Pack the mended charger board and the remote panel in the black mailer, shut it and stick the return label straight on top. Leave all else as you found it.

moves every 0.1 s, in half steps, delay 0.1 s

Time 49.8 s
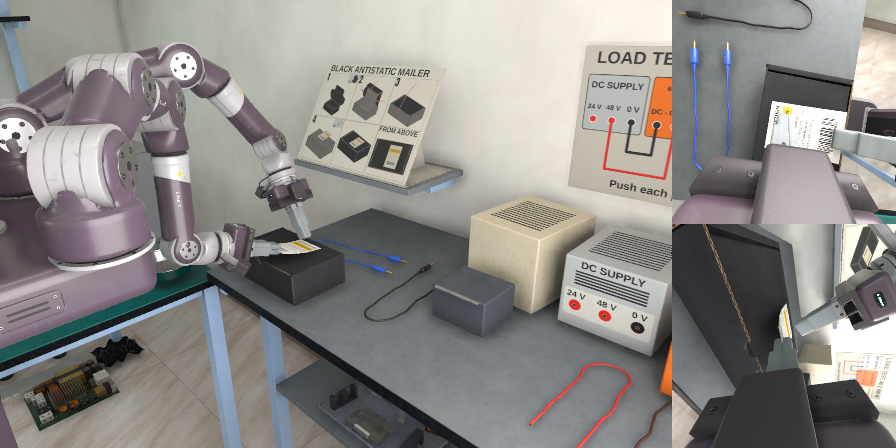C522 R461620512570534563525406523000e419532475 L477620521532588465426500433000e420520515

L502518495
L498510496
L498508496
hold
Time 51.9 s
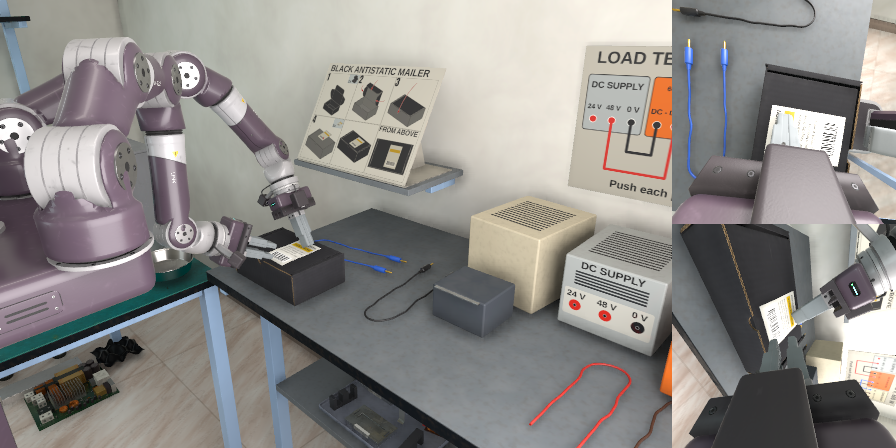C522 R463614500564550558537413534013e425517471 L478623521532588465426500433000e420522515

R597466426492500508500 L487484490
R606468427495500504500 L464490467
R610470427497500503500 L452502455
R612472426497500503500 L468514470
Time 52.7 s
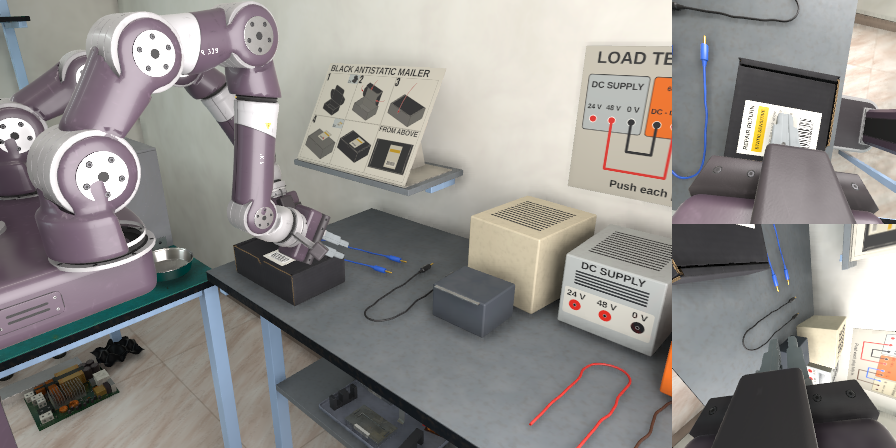C522 R497605477561557555542418539013e464503447 L471623515532588466426500433000e419516513

R498498501 L489482489
L465488469
L451504458
L469516472
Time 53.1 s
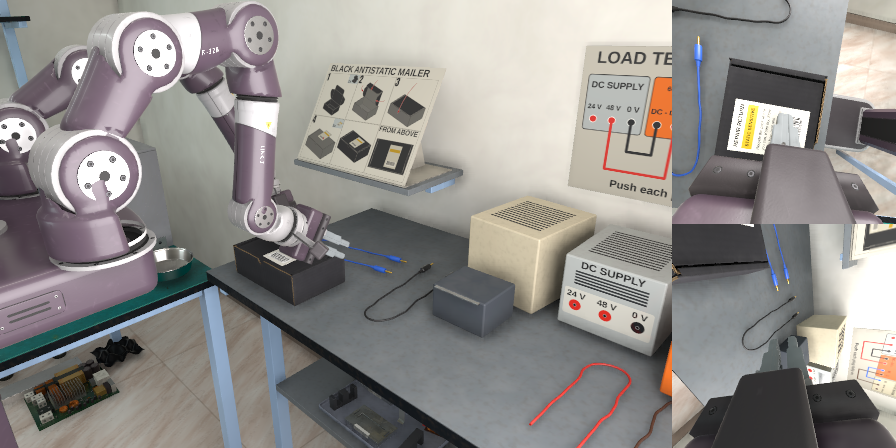C522 R498604477561557555542418539013e464503447 L465622509532588466426501433000e417511511

L489518489
hold
L500502500
L500490500
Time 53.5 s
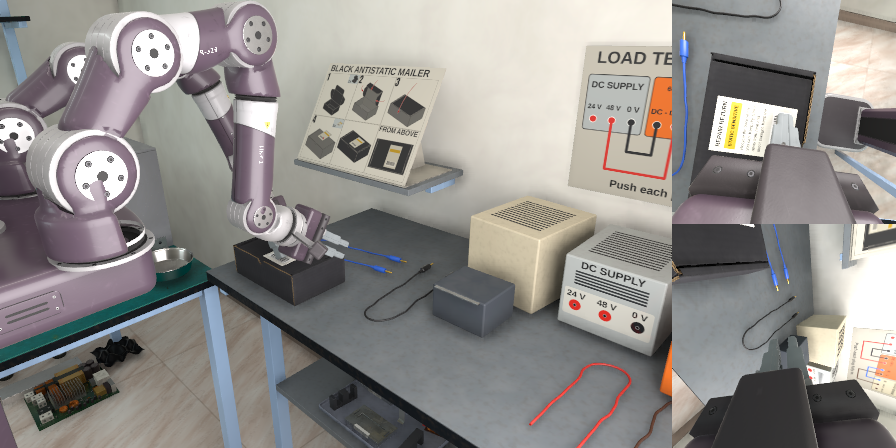C522 R497605477561557555542418539013e464503448 L464624508532588465426500433000e417512511

L500482500
L500484500
L497492499
hold
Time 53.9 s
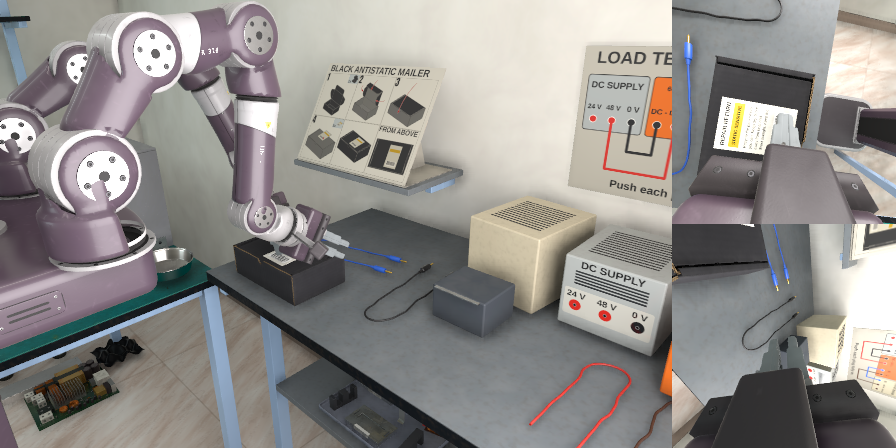C522 R497604477561557555542418539013e464503448 L464621508532588465426500433000e417510510

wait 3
R496498502
L496498500
hold
hold
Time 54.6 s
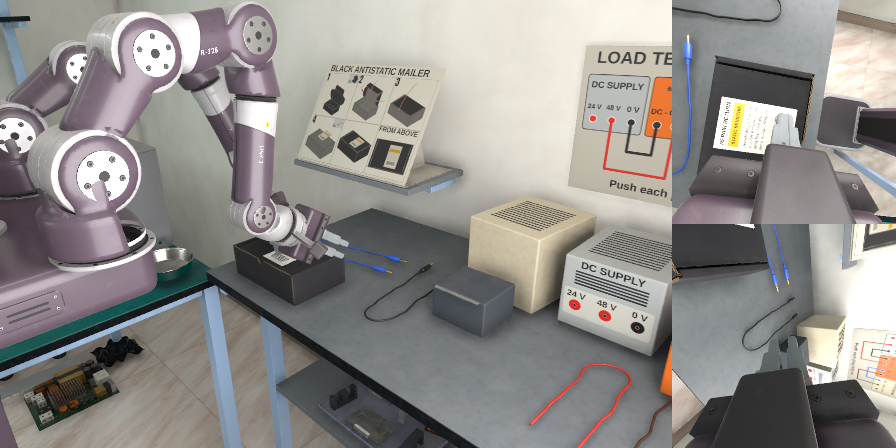C522 R497605478561557555542418539013e464503448 L464621508532588465426500433000e417510511

hold
R497500499500500500540 L489460509500500500540
R497500499500500500540 L473424523500500500540
R497498499500500500536 L447414544500500500540
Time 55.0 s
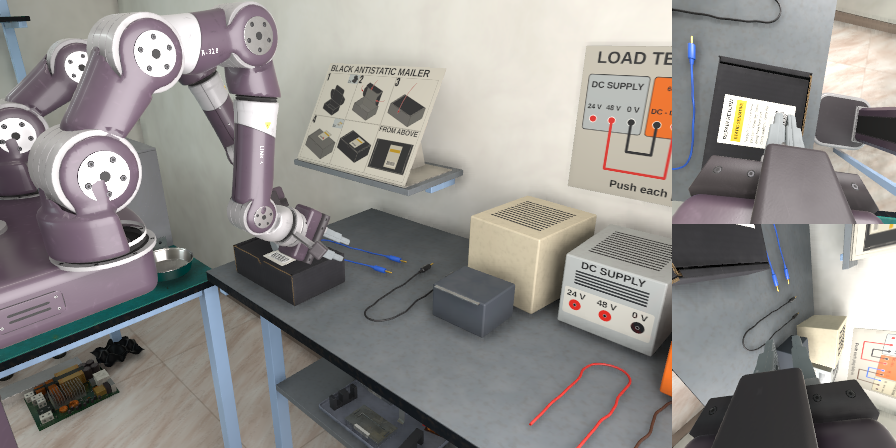C522 R497605478561557555542418539053e464503448 L461614511532588466426500433036e413503511

L425422563500500500524
L414426574
L419434570
L447460544
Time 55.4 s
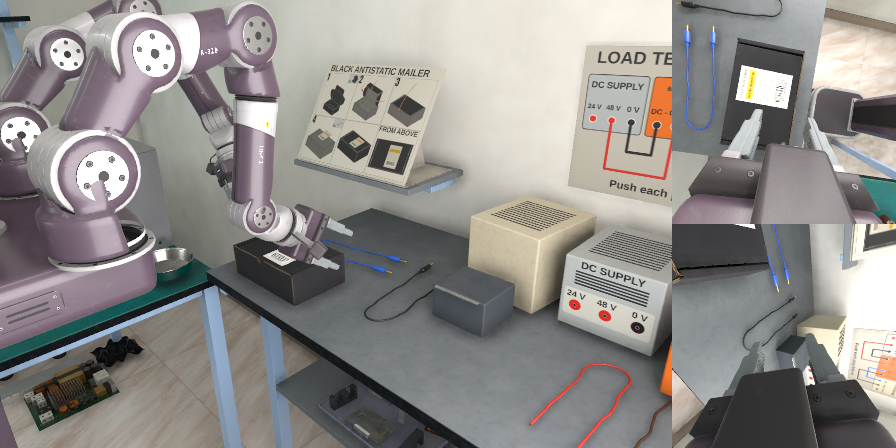C522 R497605478561557555542418539060e464503448 L445598525533588466426501432060e398491516

L478484516
hold
L501498497
hold
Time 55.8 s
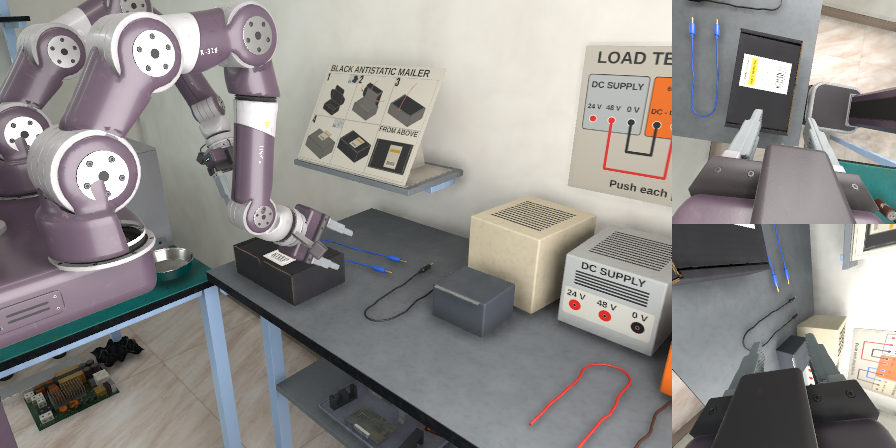C522 R497605478561557555542418539060e464503448 L443597527532588465426500433060e397489517

hold
hold
hold
R499498498
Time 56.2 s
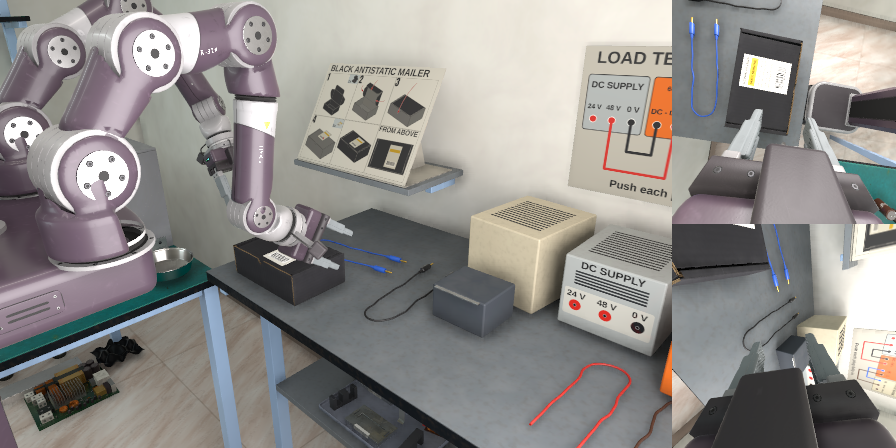C522 R497605478561557555542418539060e464503448 L443597527532588465426500433060e397489517

hold
hold
hold
hold
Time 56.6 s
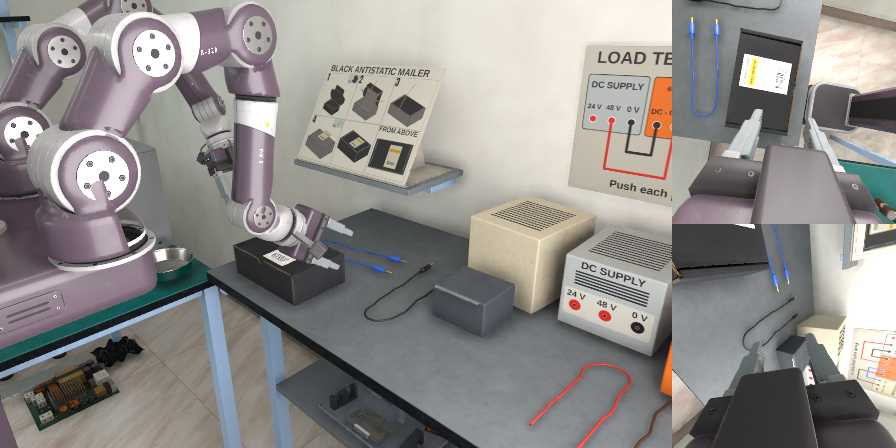C522 R497605478561557555542418539060e464503448 L443597527532588465426500433060e397489517

hold
hold
hold
hold
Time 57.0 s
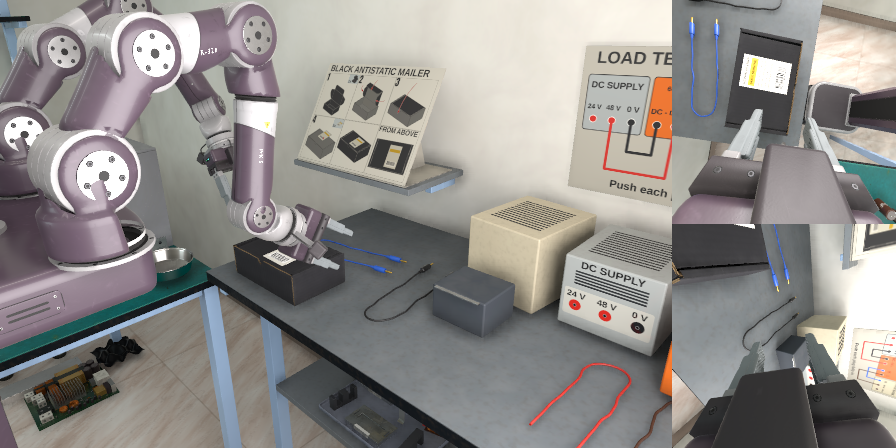C522 R497605478561557555542418539060e464503448 L443597527532588465426500433060e397489517

done
